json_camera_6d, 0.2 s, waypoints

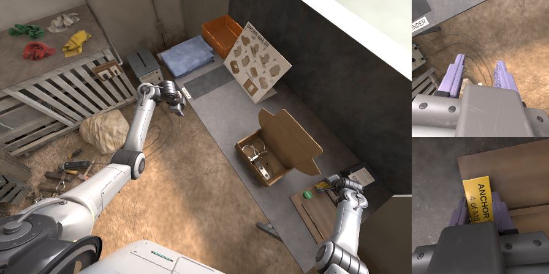R 672 258 864, 31 20 93, 41 85 -33, 35. L -137 -150 855, 11 19 98, -2 98 -19, 48. Base. Camera 1730, 0 -36 -93
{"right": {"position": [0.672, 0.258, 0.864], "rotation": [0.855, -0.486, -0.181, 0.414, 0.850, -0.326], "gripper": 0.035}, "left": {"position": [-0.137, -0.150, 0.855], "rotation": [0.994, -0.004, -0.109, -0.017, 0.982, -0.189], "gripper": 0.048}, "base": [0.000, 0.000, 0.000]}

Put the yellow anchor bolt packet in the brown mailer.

{"right": {"position": [0.672, 0.247, 0.841], "rotation": [0.855, -0.485, -0.181, 0.414, 0.850, -0.326], "gripper": 0.026}, "left": {"position": [-0.137, -0.150, 0.855], "rotation": [0.994, -0.006, -0.108, -0.015, 0.982, -0.188], "gripper": 0.048}, "base": [0.000, 0.000, 0.000]}
